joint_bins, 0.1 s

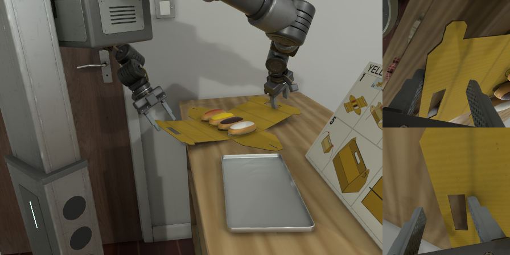R joints 61 29 -80 62 -40 -22 30, 708 -243 62, 50 16 -85, -85 28 -45, 56. L joints 59 21 -116 119 -26 -53 38, 326 12 40, 24 -46 -86, 85 -32 41, 56. Torso joints 869. Base. Camera -428 -773 422, 70 62 -35, 64 -76 -5

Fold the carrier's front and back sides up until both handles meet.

128 128 128 128 128 127 129 130 128 128 128 128 128 128 128 129 128 128 128 128
